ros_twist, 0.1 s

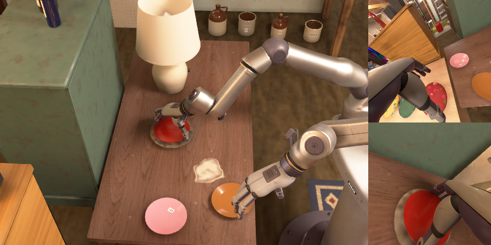R 724 -284 30, 5 -1 -100, 70 -71 5, 106, tips 17 -24 129, 29 119 135, 6 123 135, -18 115 134. L 538 245 285, 0 0 -100, -99 -11 0, 106, tips 17 12 136, 28 -115 137, 5 -116 138, -18 -116 134. Camera 802 874 1286, -8 -68 -72, -99 14 -3

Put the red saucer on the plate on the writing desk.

right_twist: {linear: {x: 0.000, y: 0.000, z: 0.000}, angular: {x: 0.00, y: 0.00, z: 0.00}}
right_gripper: {position: 0.106}
right_thumb: {thumb_x: 0.013, thumb_y: -0.011, thumb_z: -0.009}
right_index: {index_x: 0.000, index_y: 0.031, index_z: 0.000}
right_middle: {middle_x: 0.000, middle_y: 0.020, middle_z: 0.000}
right_ring: {ring_x: 0.000, ring_y: 0.020, ring_z: 0.001}
left_twist: {linear: {x: 0.000, y: 0.000, z: 0.000}, angular: {x: 0.00, y: 0.00, z: 0.00}}
left_gripper: {position: 0.106}
left_thumb: {thumb_x: 0.000, thumb_y: 0.000, thumb_z: 0.000}
left_index: {index_x: 0.000, index_y: 0.000, index_z: 0.000}
left_middle: {middle_x: 0.000, middle_y: 0.000, middle_z: 0.000}
left_ring: {ring_x: 0.000, ring_y: 0.000, ring_z: 0.000}
